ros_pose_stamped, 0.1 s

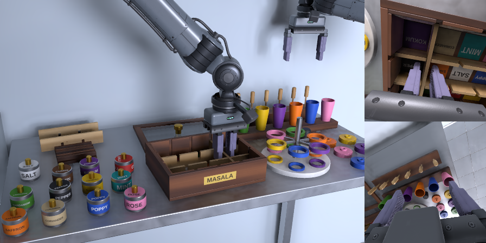R 377 -5 217, 0 0 -100, 0 -100 0, 94. L 73 292 40, 0 -1 -100, -29 96 0, 22. Base. Camera -786 469 479, 92 -8 -37, -8 -100 0
right_pose: {position: {x: 0.3770, y: -0.0053, z: 0.2170}, orientation: {x: 1.000, y: 0.000, z: 0.000, w: 0.000}}
right_gripper: {position: 0.0940}
left_pose: {position: {x: 0.0733, y: 0.2919, z: 0.0396}, orientation: {x: 0.145, y: -0.989, z: 0.002, w: 0.002}}
left_gripper: {position: 0.0221}
base: {forward: 0.0000, left: 0.0000, turn_left: 0.000}

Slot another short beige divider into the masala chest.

right_pose: {position: {x: 0.3770, y: -0.0050, z: 0.2170}, orientation: {x: 1.000, y: 0.000, z: 0.000, w: 0.000}}
left_pose: {position: {x: 0.0746, y: 0.2958, z: 0.0736}, orientation: {x: 0.132, y: -0.991, z: 0.002, w: 0.002}}
left_gripper: {position: 0.0401}
base: {forward: -0.0002, left: -0.0001, turn_left: 0.000}
